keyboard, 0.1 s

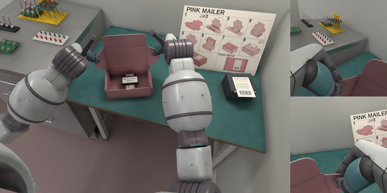R 45 567 647, -51 78 35, 56 0 83, 0, tips 18 53 151, 25 69 156, 9 54 83. L -221 570 606, 40 79 48, 78 -1 -63, 0, tips 21 -46 153, 25 -63 154, 9 -54 84. Base. Camera 740, 0 82 58, 100 0 0

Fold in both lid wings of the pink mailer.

R> a6 s4 e1 thumb 1 -1 1 L> d7 s2 q2 middle 0 0 -1
